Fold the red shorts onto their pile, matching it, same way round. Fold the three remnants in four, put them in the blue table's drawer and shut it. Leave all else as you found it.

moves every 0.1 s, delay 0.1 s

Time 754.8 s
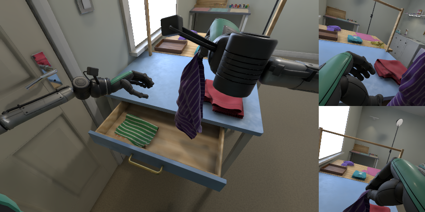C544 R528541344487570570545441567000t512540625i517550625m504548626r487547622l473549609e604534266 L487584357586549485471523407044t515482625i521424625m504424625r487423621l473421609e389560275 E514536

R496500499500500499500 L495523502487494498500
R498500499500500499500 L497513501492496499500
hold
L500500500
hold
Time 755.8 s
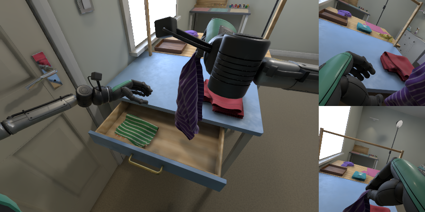C544 R527541343488570570544441567000t512540625i517550625m504548626r487547622l473549609e603533267 L486592358588545485478509403044t515482625i521424625m504424625r487423621l473421609e389561275 E514536

hold
hold
hold
hold
hold
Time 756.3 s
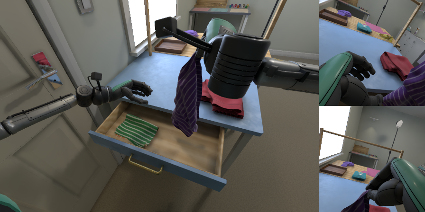C544 R527541343488570570544441567000t512540625i517550625m504548626r487547622l473549609e603533267 L486592358588545485478509403044t515482625i521424625m504424625r487423621l473421609e389560275 E514536

hold
hold
hold
hold
hold
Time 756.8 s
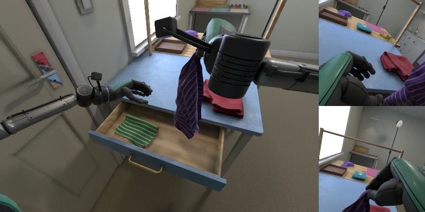C544 R527541343488570570544441567000t512540625i517550625m504548626r487547622l473549609e603533267 L486592358588545485478509403044t515482625i521424625m504424625r487423621l473421609e389560275 E514536

hold
hold
hold
hold
hold
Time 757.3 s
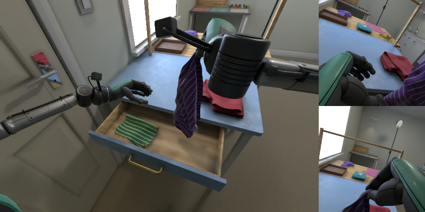C544 R527541343488570570544441567000t512540625i517550625m504548626r487547622l473549609e603533267 L486592358588545485478509403044t515482625i521424625m504424625r487423621l473421609e389560275 E514536

hold
hold
hold
hold
hold
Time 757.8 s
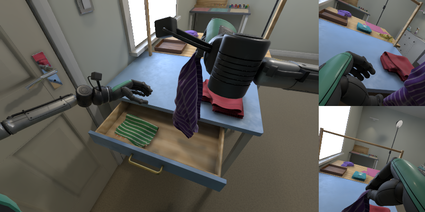C544 R527541343488570570544441567000t512540625i517550625m504548626r487547622l473549609e603533267 L486592358588545485478509403044t515482625i521424625m504424625r487423621l473421609e389560275 E514536

hold
hold
hold
hold
hold
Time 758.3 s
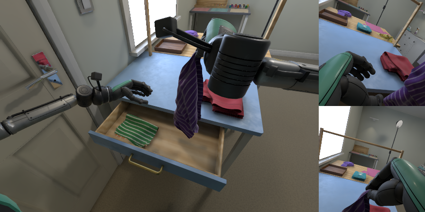C544 R527541343488570570544441567000t512540625i517550625m504548626r487547622l473549609e603533267 L486592358588545485478509403044t515482625i521424625m504424625r487423621l473421609e389560275 E514536

hold
hold
hold
R501499500500495499500 L501496500499501499500
R501499500500490499500 L502494500498501498500
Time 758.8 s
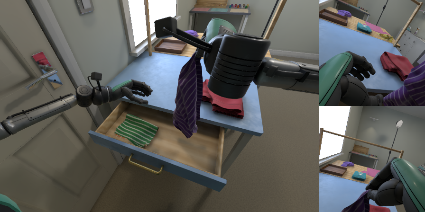C544 R527541343487570570544441568000t512540625i517550625m504548626r487547622l473549609e603533267 L486592358588544484478509403044t515482625i521424625m504424625r487423621l473421609e389560275 E514536

R502500500500488499500 L502493501499501497500
R502500500500488499500 L502493501499501497500
R501499500500488500500 L502493500498501497500
R501499500500488500500 L502493500498501497500
R501500500500488499500e513499484 L502493501499501498500
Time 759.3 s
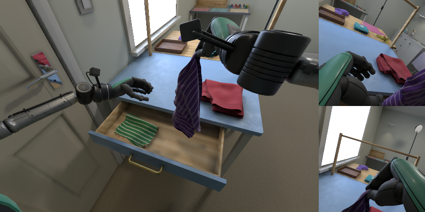C544 R527540343474571565527440576000t512540625i517550625m504549626r487547622l473549609e610534260 L487588358590539481477507403044t515482625i521424625m504424625r487423621l473421609e390561275 E514536

R502500500501488499500 L502493501499501498500
R502499500500488500500 L502493500499501497500
R501500501500488500500 L502493500498501497500
R501500501500488499500 L502493501498501498500
R501500500500488499500 L502493501499501498500
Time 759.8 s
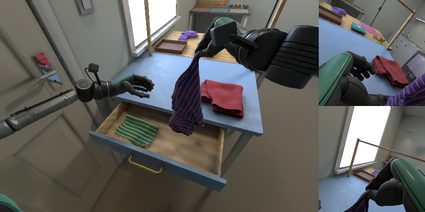C544 R527541344460571558508440579000t512540625i517550625m504549626r487547622l473549609e616535252 L488584359591534479475506403044t515482625i521424625m504424625r487423621l473421609e391562276 E514536

R501499500500488499500 L503493500499502497500
R501500501500488499500 L503493500498501497500e501499503
R501500501500488499500 L502493500498501497500e500497503
R501500501500488500500e503488493 L501493501499501498500e501499502
R501499501500488500500t506523491 L502493501499501498500
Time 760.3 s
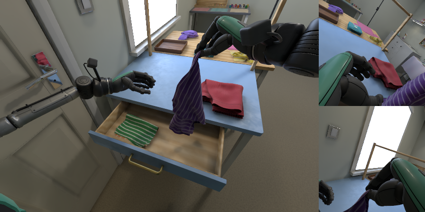C544 R527541343450572548489440579000t511541625i517550625m504550626r487547622l473549609e619533247 L490580359592529475473504404044t515482625i521424625m504424625r487423621l473421609e391562278 E514536

R501499500500488499500 L502494500498501498500
L501496500
R501499500500498500500 L500498500500500499500
R500500500
hold
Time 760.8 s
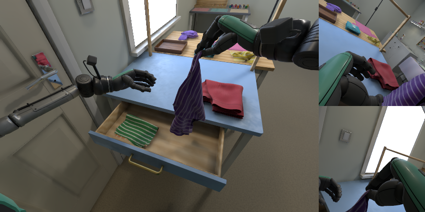C544 R527541344444572541479439577000t511541625i517550625m504550626r487547622l473549609e619527246 L490578359593526474472503404044t515482625i521424625m504424625r487423621l473421609e392562278 E514536

hold
hold
hold
hold
hold
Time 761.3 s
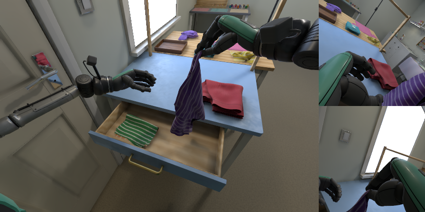C544 R527541344444572541479440577000t511541625i517550625m504550626r487547622l473549609e619527246 L490578359593526474472503404044t515482625i521424625m504424625r487423621l473421609e392563278 E514536

hold
hold
hold
hold
hold
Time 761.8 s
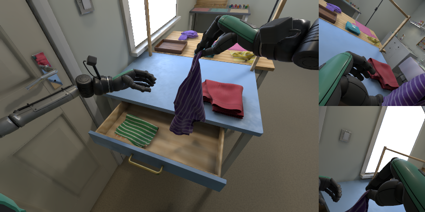C544 R527541344444572541479440577000t511541625i517550625m504550626r487547622l473549609e619527246 L490578359593526474472503404044t515482625i521424625m504424625r487423621l473421609e392563278 E514536

hold
L507498489499499499500t500499500r500501500l500501500
L514497478499498498500t500495500i500504500m500504500r500505500l500505500
L516497473499498497500
L516496473499498496500t500495499i500504500m500504500r500505500l500505500
L516497474499497497500t500496499i500504500m500504500r500504500l500505500
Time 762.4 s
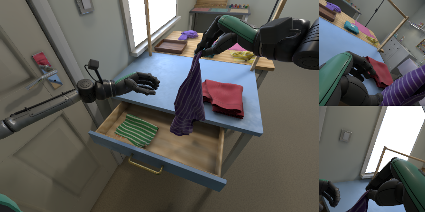C544 R527541344444572541479440577000t511541625i517550625m504550626r487547622l473549609e619527246 L495577352594523476475503403038t515479625i521426625m504426625r487427621l473425609e390561275 E514536

L516497474499497497500t500497500i500504500m500504500
L516497474499498497500t500499500i501500500m501500500r500502500l500502500
L515497476498498497500t500493499i500503500m500501500
L509498485t499500500i500500501
L503499495t500493499i500504500m500503500
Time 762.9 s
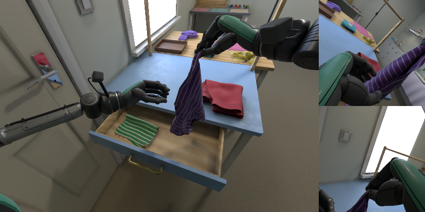C544 R527541344444572541479440577000t511541625i517550625m504550626r487547622l473549609e619527246 L504575338597517481480502402030t515475624i521430625m504430625r487431621l473429609e387560271 E514536

Lt500503501i500501500m500501500
hold
Lt500504501i500499500
hold
hold
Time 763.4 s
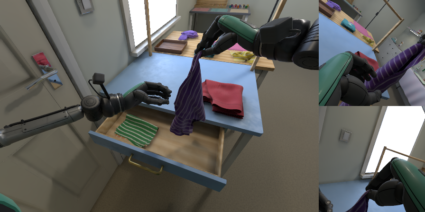C544 R527541344444572541479440577000t511541625i517550625m504550626r487547622l473549609e619527246 L504575337597517481480501402028t515475624i521432625m504431625r487431621l473429609e386559271 E514536

L506500500
L511500501
L513499501
L512499501
L511500499
